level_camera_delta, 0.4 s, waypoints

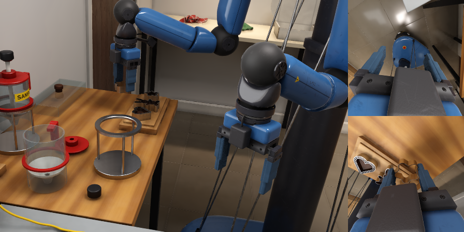R -124 417 1094, -1 100 0, -66 0 75, 55. L 167 397 604, 0 100 0, -73 0 69, 94. Base. Camera 507, 3 42 90, 100 -8 0

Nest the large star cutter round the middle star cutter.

R570509527501493499495 L500500500 B500500500
